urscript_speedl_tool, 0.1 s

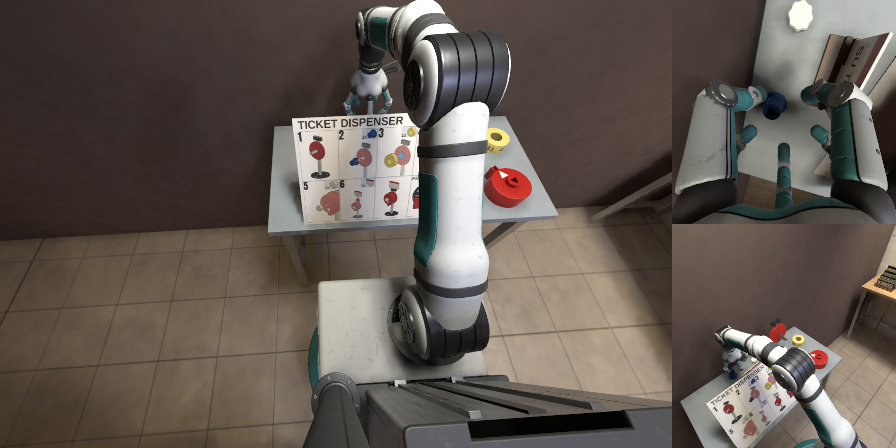R 99 567 721, 4 99 12, -54 12 -84, 75, tips 0 -45 147, 43 -14 146, 26 36 147, -27 37 146, -43 -14 146. Base. Camera 692, 0 88 47, 100 0 0

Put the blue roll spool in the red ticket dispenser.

speedl(in_tool([-0.070, 0.008, 0.100, -0.06, 0.05, -0.01]), a=5)
rq_move(135)
set_thumb([0.000, 0.000, 0.000])
set_index([0.000, 0.000, 0.000])
set_middle([0.000, 0.000, 0.000])
set_ring([0.000, 0.000, 0.000])
set_little([0.000, 0.000, 0.000])
set_base([0.000, 0.000, 0.00])
